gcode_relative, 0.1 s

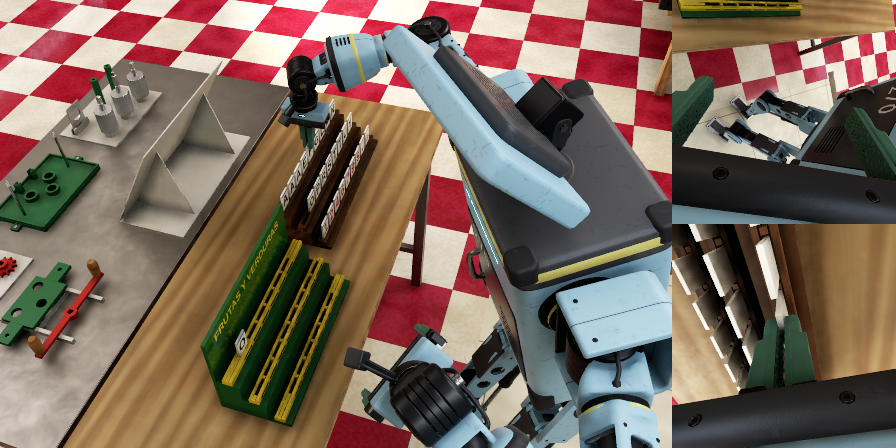R 360 -625 147, -1 0 -100, 89 -46 -1, 4. L 321 211 413, 3 -70 -71, -74 -49 46, 110. Base. Camera 448 701 1253, -7 -68 -73, -99 16 -4

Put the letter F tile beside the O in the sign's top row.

T1 G91 G1 X0.0 Y0.0 Z20.2 A0.0 B0.0 C0.0 S0.0
